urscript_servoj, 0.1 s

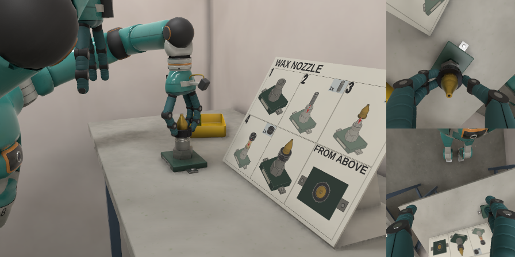R joints 139 57 -52 107 127 -115 4, 361 -89 259, 0 0 -100, 0 100 0, 126, tips 0 -75 146, 12 74 147, -12 74 147. L joints 129 65 -80 96 107 -94 107, 527 154 95, 0 0 -100, -69 -72 0, 40, tips 0 28 145, 12 -28 146, -12 -29 146. Torso joints 348. Base. Camera 491 -750 342, 7 96 -27, 100 -8 -2
servoj([2.4275, 1.0014, -0.9095, 1.8632, 2.2138, -2.0081, 0.0769]) # right
rq_move(0) # right
set_thumb([0.000, -0.075, 0.146]) # right
set_index([0.012, 0.074, 0.147]) # right
set_middle([-0.012, 0.074, 0.147]) # right
servoj([2.2583, 1.1365, -1.3910, 1.6832, 1.8721, -1.6462, 1.8643]) # left
rq_move(175) # left
set_thumb([0.000, 0.028, 0.145]) # left
set_index([0.012, -0.028, 0.146]) # left
set_middle([-0.012, -0.029, 0.146]) # left
set_torso([0.348])
set_base([0.000, 0.000, 0.0000])

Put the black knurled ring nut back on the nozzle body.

servoj([2.4302, 0.9999, -0.9095, 1.8601, 2.2144, -2.0102, 0.0770]) # right
servoj([2.2292, 1.1338, -1.3511, 1.6828, 1.8597, -1.6706, 1.3631]) # left
rq_move(204) # left
set_thumb([0.000, 0.003, 0.136]) # left
set_index([0.012, -0.008, 0.140]) # left
set_middle([-0.012, -0.008, 0.141]) # left
set_base([0.000, 0.000, 0.0001])
